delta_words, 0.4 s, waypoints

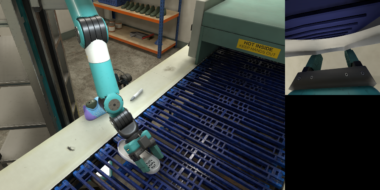R 38 654 461, 59 59 -55, 68 0 74, 64. Camera 688, 0 61 79, 100 -1 0

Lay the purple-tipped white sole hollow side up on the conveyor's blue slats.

R left 1 down 6 open 30
